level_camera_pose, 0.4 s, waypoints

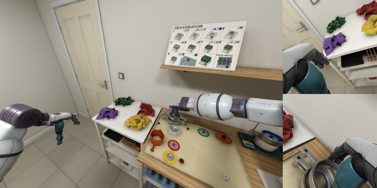R 314 588 686, 1 100 7, 18 -7 98, 96, tips 22 2 154, 33 119 156, 9 118 154. L -443 472 404, 0 100 0, -7 0 -100, 119, tips 21 14 152, 30 -130 154, 6 -130 154. Base. Camera 684, 0 47 88, 100 0 0
R579647422501600507518493598096t500500500i500500500m500500500 L389618351500600500493500400119t500500500i500500500m500500500 B500500500

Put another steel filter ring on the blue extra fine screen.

R608628407502600507519492598082t500524500i500494502m500483499
